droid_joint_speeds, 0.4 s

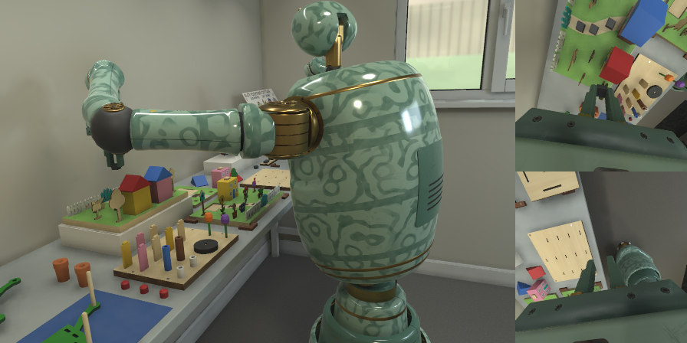R joints 127 84 -95 113 151 -136 -25, 404 -440 207, 0 -1 -100, -96 -27 0, 22. L joints 106 50 -75 84 143 -139 25, 560 331 209, 1 1 -100, -88 -47 -1, 17. Torso joints 242. Base. Camera -338 862 420, 61 -75 -25, -79 -62 -5

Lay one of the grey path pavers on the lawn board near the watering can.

[0.00, 0.00, 0.00, 0.00, 0.00, 0.00, 0.00, 0.80, 0.11, -0.26, -0.16, 0.43, 0.08, 0.22, 0.40, 0.92, 0.000, 0.000, 0.000, 0.000]
